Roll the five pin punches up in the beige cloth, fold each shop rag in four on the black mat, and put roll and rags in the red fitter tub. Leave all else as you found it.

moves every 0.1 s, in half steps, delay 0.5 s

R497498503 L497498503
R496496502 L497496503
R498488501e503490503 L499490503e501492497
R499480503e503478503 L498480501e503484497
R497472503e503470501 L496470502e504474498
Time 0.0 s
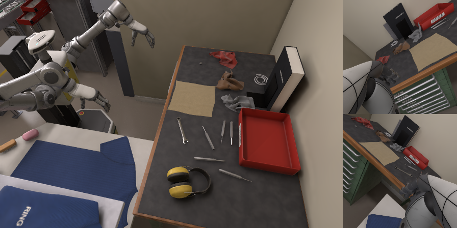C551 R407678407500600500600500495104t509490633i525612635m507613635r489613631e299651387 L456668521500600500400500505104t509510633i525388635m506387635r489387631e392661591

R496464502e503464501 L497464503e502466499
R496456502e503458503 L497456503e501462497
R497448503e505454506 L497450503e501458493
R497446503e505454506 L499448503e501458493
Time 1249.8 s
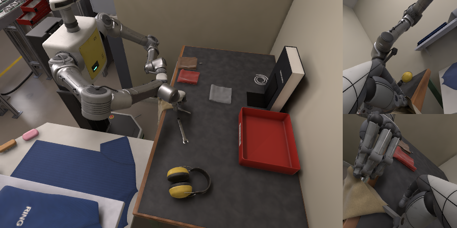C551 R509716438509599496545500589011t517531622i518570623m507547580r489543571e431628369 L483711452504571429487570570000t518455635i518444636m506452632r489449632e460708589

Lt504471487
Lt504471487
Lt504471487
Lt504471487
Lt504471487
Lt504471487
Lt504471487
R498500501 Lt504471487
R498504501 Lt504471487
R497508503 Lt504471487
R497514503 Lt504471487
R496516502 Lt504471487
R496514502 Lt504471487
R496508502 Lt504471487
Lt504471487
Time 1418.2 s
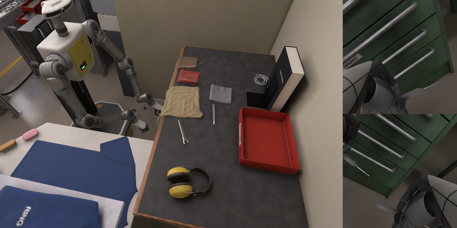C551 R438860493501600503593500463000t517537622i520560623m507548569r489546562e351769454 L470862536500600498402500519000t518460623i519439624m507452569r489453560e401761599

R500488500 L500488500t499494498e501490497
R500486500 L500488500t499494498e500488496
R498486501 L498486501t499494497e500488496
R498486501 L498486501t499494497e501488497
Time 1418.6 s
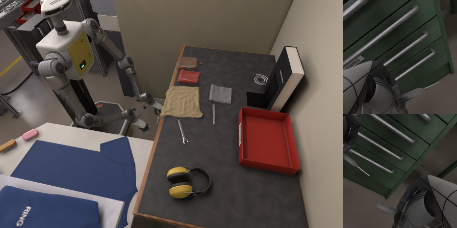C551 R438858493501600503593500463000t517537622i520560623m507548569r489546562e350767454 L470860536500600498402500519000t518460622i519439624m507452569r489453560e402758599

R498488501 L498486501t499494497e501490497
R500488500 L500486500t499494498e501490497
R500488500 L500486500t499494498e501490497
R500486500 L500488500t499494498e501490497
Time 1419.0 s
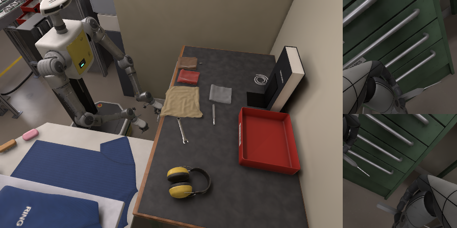C551 R438855493501600503593500463000t517537622i520560623m507548569r489546562e350764454 L470858536500600498402500519000t518460623i519439624m507452569r489453560e401756599

R498486501 L498488501t499494498e501488497
R497488499 L498486501t499494497e501488497
R498488501 L498486501t499494497e501490497
R500488500 L498488501t499494497e501490497
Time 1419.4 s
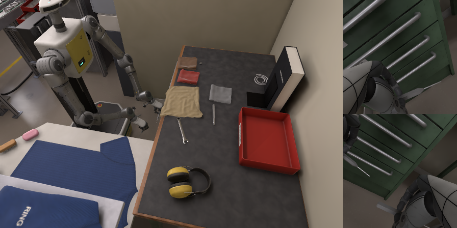C551 R438853493501600503593500463000t517537622i520560623m507548569r489546562e351762454 L470855536500600498402500519000t518460622i519439624m507452569r489453560e401754599

R500488500 L500488500t499494498e500490496
R500486500 L500486500t499494498e500490496
R498486501 L497486499t499494498e501490497
R498488501 L498488501t499494498e501490497
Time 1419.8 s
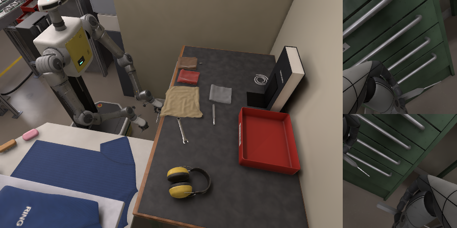C551 R438851493501600503593500463000t517537622i520560623m507548569r489546562e350760454 L470853536500600498402500519000t518460622i519439624m507452569r489453560e402751599

R500488500 L500488500t499494497e503490497
R500488500 L500488500t499494497e503490497
R499488498 L498488501t499494497e501490497
R498488501 L498486501t498494498e500490496
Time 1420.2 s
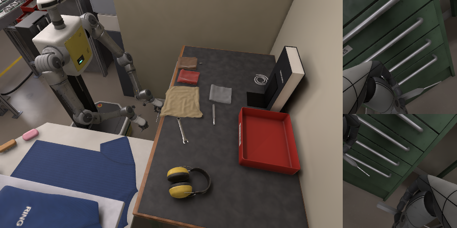C551 R438848493501600503593500463000t517537622i520560623m507548569r489546562e350758454 L470851536500600498402500519000t518460623i519439624m507452569r489453560e401749599

R498488501 L498486501t498494498e500490496
R498488501 L500488500t498494498e500490496
R500488500 L500488500t498494497e501492497
R500488500 L497488499t498494497e501490497
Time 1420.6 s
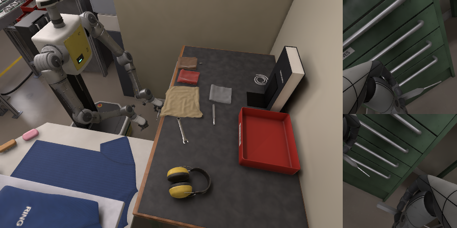C551 R438846493501600503593500463000t517537622i520560623m507548569r489546562e350756454 L470849536500600498402500519000t518460622i519439624m507452569r489453560e402747599

R500488500 L498488501t498494497e501490497
R498488501 L500488500t498494498e501490497
R498488501 L498488501t498494498e501492497
R497490499 L498488501t498494498e501490497
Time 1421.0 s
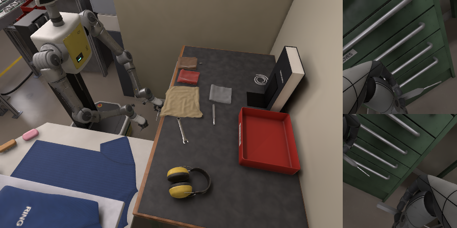C551 R438844493501600503593500463000t517537622i520560623m507548569r489546562e351754454 L470846536500600498402500519000t518460623i519439624m507452569r489453560e401745599

R500490500 L498488501t498494498e501490497
R498488501 L500488500t498494497e502492495
R498488501 L500490500t498494497e500492496
R499490498 L498490501t498494497e501492497
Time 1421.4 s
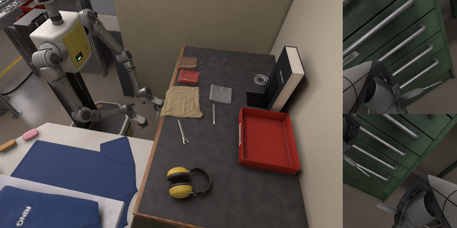C551 R438842493501600503593500463000t517537622i520560623m507548569r489546562e350752454 L470844536500600498402500519000t518460622i519439624m507452569r489453560e401743599

R500490500 L498488501t498494498e501490497
R500488500 L498488501t498494498e501490497
R498488501 L497488499t498494498e500492496
R498490501 L499490498t498494497e501492497
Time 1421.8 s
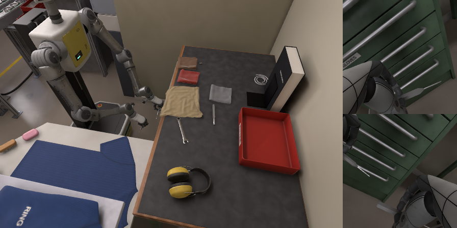C551 R438840493501600503593500463000t517537622i520560623m507548569r489546562e350750454 L470842536500600498402500519000t518460622i519439624m507452569r489453560e401741599

R498490501 L500490500t498494497e503492497
R500490500 L498488501t498494497e501492497
R500490500 L498488501t498494498e501490497
R498490501 L498490501t498494498e500492496
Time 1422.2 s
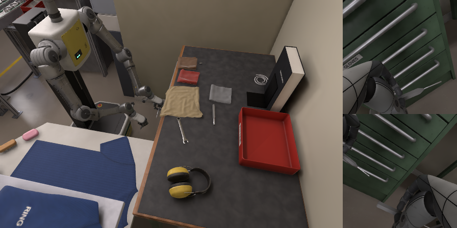C551 R438838493501600503593500463000t517537622i520560623m507548569r489546562e350748454 L470841536500600498402500519000t518460623i519439624m507452569r489453560e401739599

R498490501 L500490500t498494498e500492496
R497490499 L500490500t498494497e501492497
R500490500 L498490501t498494497e501492497
R500490500 L498490501t498494497e501492497
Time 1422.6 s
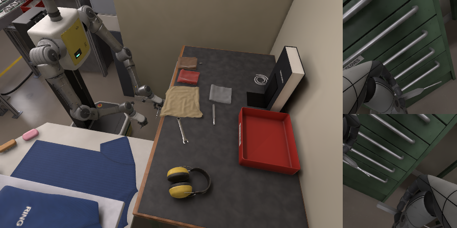C551 R438837493501600503593500463000t517537622i520560623m507548569r489546562e351746454 L470839536500600498402500519000t518460622i519439624m507452569r489453560e402737599

R500490500 L498490501t498494498e501492497
R497490499 L500490500t498494498e501492497
R498490501 L500490500t498494498e501492497
R498490501 L498490501t498494497e501494497
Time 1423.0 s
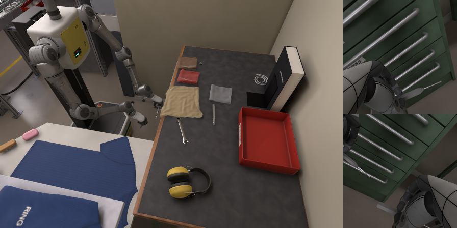C551 R438835493501600503593500463000t517537622i520560623m507548569r489546562e350744454 L470837536500600498402500519000t518460622i519439624m507452569r489453560e402735599

R500490500 L498490501t498494497e501492497
R500492500 L498490501t498494497e500492496
R498492501 L500490500t498494498
R498492501 L498492501t498494498
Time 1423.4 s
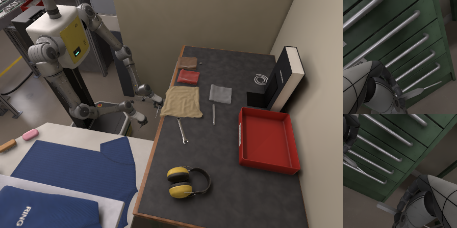C551 R438833493501600503593500463000t517537622i520560623m507548569r489546562e350743454 L470835536500600498402500519000t518460623i519439624m507452569r489453560e402734599

R498490501e500494500 L498492501t498494498e501494497
R500490500e503492501 L498492501t498494498e501492493
R500492500e503492503 L500490500t498494497e501492493
R498492501e503494501 L500490500t498494497e500494496
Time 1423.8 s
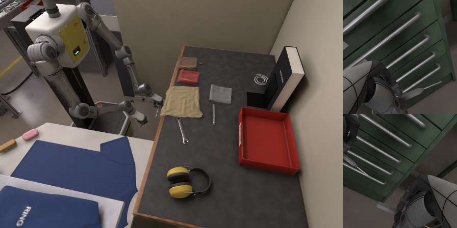C551 R438832493501600503593500463000t517537622i520560623m507548569r489546562e350741454 L470834536500600498402500519000t518460622i519439624m507452569r489453560e401732599

R498492501e503494501 L497492499t498494497e501494497
R499492498e503494501 L497492499t498494498e501494497
R500492500e503494501 L498492501t498494498e501494497
R498492501e503494501 L498492501t498494498e501494497
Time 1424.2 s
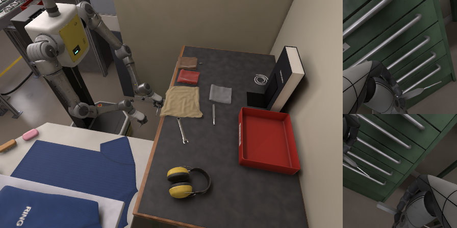C551 R438830493501600503593500463000t517537622i520560623m507548569r489546562e350740454 L470833536500600498402500519000t518460623i519439624m507452569r489453560e401731599

R498492501e503494501 L498492501t498494497e501494497
R498492501e501494502 L500492500t498494497e501494497
R498492501e501496502 L500492500t498494497e500494496
Re503494501 L500492500t498494498e501494497
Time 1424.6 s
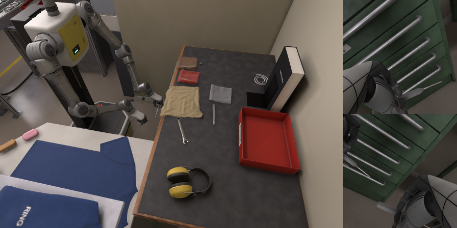C551 R438829493501600503593500463000t517537622i520560623m507548569r489546562e350739454 L470831536500600498402500519000t518460622i519439624m507452569r489453560e401730599

R500494500 L498492501t498494498e501494497
R500492500 L498492501t498494498e501496497
Lt498494497e501496497
R497494499 L498494501t498494497
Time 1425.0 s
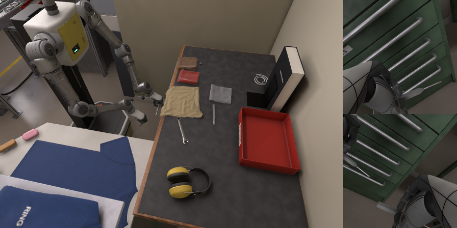C551 R438828493501600503593500463000t517537622i520560623m507548569r489546562e350738454 L470830536500600498402500519000t518460622i519439624m507452569r489453560e402729599

R497492499 L500492500t498494497
Re501494502 L500492500t498494498e500494496
R500494500 L498494501t498494498e499494494
R500494500 L498494501t498494498e499494494
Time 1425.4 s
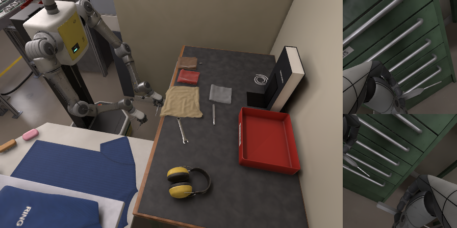C551 R438827493501600503593500463000t517537622i520560623m507548569r489546562e351737454 L470829536500600498402500519000t518460623i519439624m507452569r489453560e402728599

R498494501 L498494501t498494497
R498494501 Lt498494497
R500494500 L498494501t498494497
R500494500 Lt498494498
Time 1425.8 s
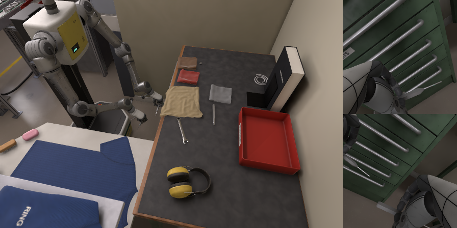C551 R438826493501600503593500463000t517537622i520560623m507548569r489546562e350736454 L470828536500600498402500519000t518460622i519439624m507452569r489453560e402727599

R498494501e503494503 L498494501t498494498e501494493
L498494501t498494498
R498496501 L500494500t498494497
R500494500 Lt498494497
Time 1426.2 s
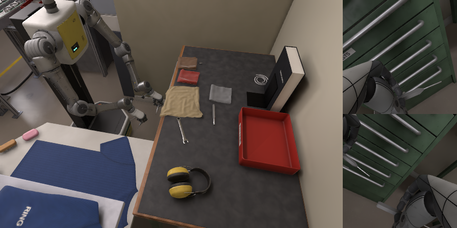C551 R438825493501600503593500463000t517537622i520560623m507548569r489546562e350735454 L470828536500600498402500519000t518460622i519439624m507452569r489453560e402726599

L500494500t498494497
L498494501t498494498
R498496501e503494503 L498494501t498494498e499494494
R498494501 Lt498494498
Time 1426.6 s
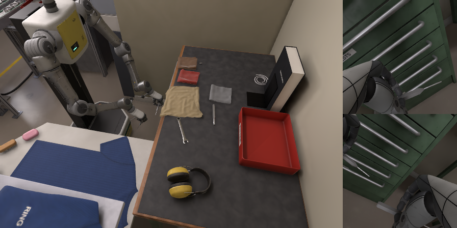C551 R438825493501600503593500463000t517537622i520560623m507548569r489546562e350734454 L470827536500600498402500519000t518460623i519439624m507452569r489453560e402726599

L497496499t498494497
L497496499t498494497
Lt498494497
R498496501 Lt498494498
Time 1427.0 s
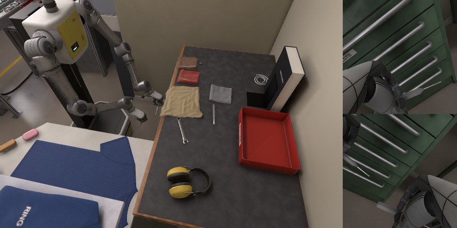C551 R438824493501600503593500463000t517537622i520560623m507548569r489546562e350734454 L470827536500600498402500519000t518461622i519439624m507452569r489453560e402725599

L498496501t498494498
R499496498 Lt498494498
L498496501t498494497i501505497
R498496501 L500496500t498494497
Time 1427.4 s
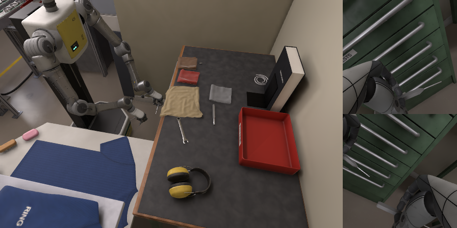C551 R438824493501600503593500463000t517537622i520560623m507548569r489546562e350734454 L470826536500600498402500519000t518461622i519439624m507452569r489453560e402725599

Lt498494498
Lt498494498
L498496501t498494498
Lt498494498i501505498
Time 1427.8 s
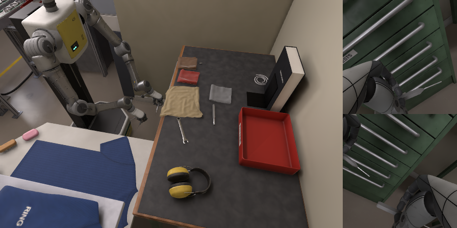C551 R438824493501600503593500463000t517537622i520560623m507548569r489546562e350734454 L470826536500600498402500519000t518460622i519439624m507452569r489453560e402725600

Lt498494498
Lt498494498
Lt498494498
Lt498494498
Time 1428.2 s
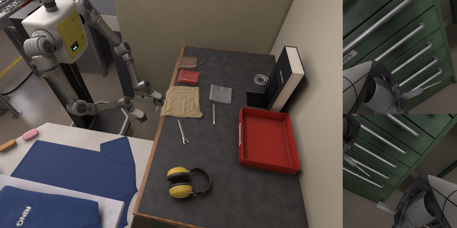C551 R438823493501600503593500463000t517537622i520560623m507548569r489546562e350734454 L470826536500600498402500519000t518461622i519439624m507452569r489453560e402725600

Lt498495498
R500494500 L498494501t498495497
R499490498 L498490501t498495497
R498484496 L499484498t498494498
R498480496499500498500 L499478498t498494498
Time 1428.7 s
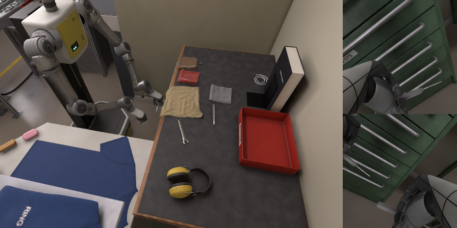C551 R438823493501600503593500463000t517537622i520560623m507548569r489546562e350734454 L470826536500600498402500519000t518460623i519439624m507452569r489453560e402725600

R498474496 L499472498t498494498
R498470496 L499468498t498494498
R500464496502498499500e500488480 L501462497t498494498e510486517
R499460494e500488476 L501456497499500498500t498494498e514484520
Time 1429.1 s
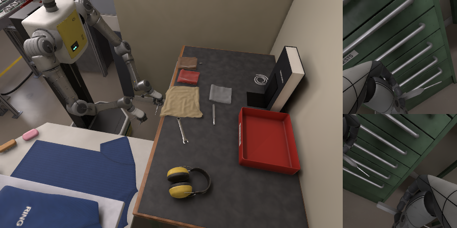C551 R438822493501600503593500463000t517537622i520560623m507548569r489546562e350733453 L470825536500600498402500519000t518461622i519439624m507452569r489453560e402724601

R500454491499498498500e498490477 L501450497t498494497e515484524
R500450491e497492475 L500448496t498494497e516486526
R500446491e499490474 L500444496t498494497e517484523
R503446492e500490476 L502444495499500498500t498494498e517484523
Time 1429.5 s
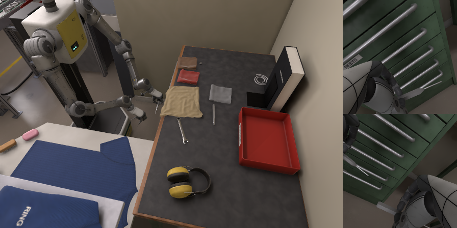C551 R438817492502600503593499463000t517537622i520560623m507548569r489546562e348732449 L470819535500600498402500519000t518460623i519439624m507452569r489453560e404723606

R505448491499498498500e503490477 L502444495t498494498
R505448491e503490479 L501444497t498494498
R505448491e505488478 L502444495t498494498
R505446491502500499500 L503446497t498494497
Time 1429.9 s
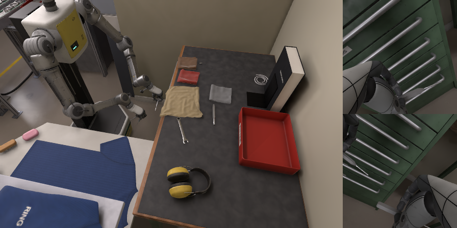C551 R439807490503600503593498464000t517537622i520560623m507548569r489546562e347730443 L470808535501600498402501519000t518460622i519439624m507452569r489453560e407719612

R505448491 L502446495499500498500t498494497
R505448491499498498500 L502446495t498494497
R507446490 L503444497499500498500t498494498
R505448491499498498500e512486479 L503446497t498494498e518480511
